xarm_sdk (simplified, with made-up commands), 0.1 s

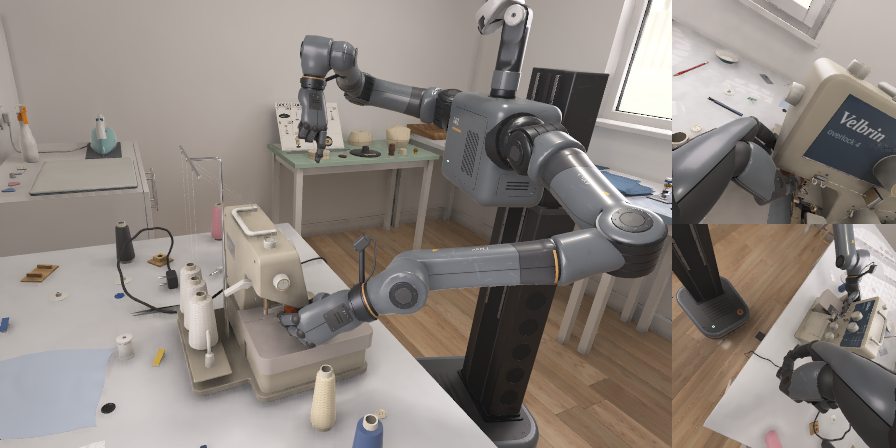R 520 -89 1073, 22 -52 -83, -16 82 -55, 0, tips 35 77 95, 30 110 121, 6 40 65, -13 38 60. L 574 397 860, 43 -75 -50, -76 -60 24, 7, tips 18 -29 124, 25 -60 125, 6 -45 64, -14 -43 57. Base. Camera 605 1051 1312, -14 -91 -38, -99 12 6
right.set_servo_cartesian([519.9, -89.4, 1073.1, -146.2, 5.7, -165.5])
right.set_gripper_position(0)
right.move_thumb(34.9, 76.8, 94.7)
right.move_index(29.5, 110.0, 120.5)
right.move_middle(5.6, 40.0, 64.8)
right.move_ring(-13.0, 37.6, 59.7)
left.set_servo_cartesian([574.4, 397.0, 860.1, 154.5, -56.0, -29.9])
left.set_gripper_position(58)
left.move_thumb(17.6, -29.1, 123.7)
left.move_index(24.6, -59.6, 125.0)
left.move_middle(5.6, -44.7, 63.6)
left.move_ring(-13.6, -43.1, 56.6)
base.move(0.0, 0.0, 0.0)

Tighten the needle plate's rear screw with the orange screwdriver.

right.set_servo_cartesian([520.5, -89.5, 1072.7, -146.2, 5.6, -165.5])
right.move_thumb(34.9, 76.7, 94.3)
right.move_index(29.4, 109.6, 120.6)
right.move_middle(5.6, 40.0, 64.7)
right.move_ring(-12.8, 37.7, 59.6)
left.set_servo_cartesian([575.1, 400.4, 858.8, 154.6, -55.5, -36.2])
left.set_gripper_position(0)
left.move_thumb(22.2, -53.4, 115.4)
left.move_index(22.6, -36.6, 114.9)
left.move_ring(-13.5, -43.2, 56.6)
